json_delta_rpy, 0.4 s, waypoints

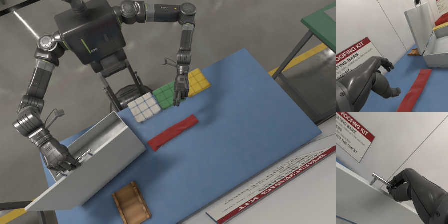R 662 -293 1286, 44 10 -89, 87 19 45, 0, tips 16 47 121, 23 52 125, 5 43 120, -10 43 56, -22 42 51. L 539 221 1097, 34 -34 -88, -75 46 -47, 60, tips 15 -9 124, 24 -84 125, 6 -84 125, -10 -40 66, -22 -39 59. Base. Camera 935 14 2019, -36 13 -92, 48 87 -6

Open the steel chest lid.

{"right": {"position": {"x": 15.1, "y": 3.4, "z": 6.3}, "rotation": {"roll": 0.3, "pitch": -1.3, "yaw": -0.3}, "thumb": {"thumb_x": 3.5, "thumb_y": 25.8, "thumb_z": -14.9}, "index": {"index_x": -5.2, "index_y": -21.3, "index_z": -11.2}, "middle": {"middle_x": 0.1, "middle_y": -6.6, "middle_z": -4.3}, "ring": {"ring_x": -0.2, "ring_y": -0.2, "ring_z": -0.1}, "little": {"little_x": 0.3, "little_y": 0.0, "little_z": -0.1}}, "left": {"position": {"x": -0.5, "y": 0.4, "z": 0.2}, "rotation": {"roll": -0.1, "pitch": 0.0, "yaw": 0.0}, "grip": 0.63, "thumb": {"thumb_x": 0.0, "thumb_y": 0.3, "thumb_z": 0.0}, "index": {"index_x": 0.0, "index_y": -0.2, "index_z": 0.0}, "middle": {"middle_x": 0.0, "middle_y": -0.2, "middle_z": 0.0}, "ring": {"ring_x": 0.0, "ring_y": 0.1, "ring_z": 0.0}, "little": {"little_x": 0.6, "little_y": 0.0, "little_z": -0.4}}, "base": {"forward": -0.1, "left": 0.0, "turn_left": 0.0}}
